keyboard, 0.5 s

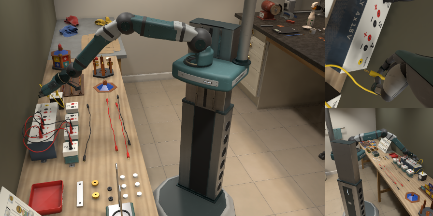R -606 785 1483, -57 57 60, -63 16 -76, 0, tips 18 35 106, 19 55 109, 6 46 63. Base. Camera 947, 1 50 86, 100 -1 0

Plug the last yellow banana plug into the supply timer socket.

> a6 f13 s9 i3 q3 j1 thumb -2 -10 7 index -3 8 8 middle 0 0 -1
